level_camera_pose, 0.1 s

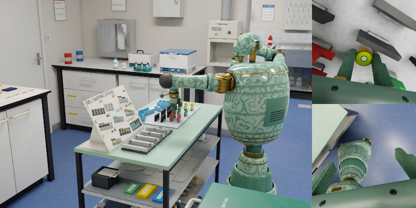R 598 505 2465, 0 100 0, 86 0 50, 110. L 120 712 2218, 0 100 0, 16 0 99, 31. Base. Camera 741, 0 28 96, 100 0 0
R650626866500600500586500550110 L530678804500600500516500599031 B500500500

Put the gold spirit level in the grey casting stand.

L530678804500600500516500599027
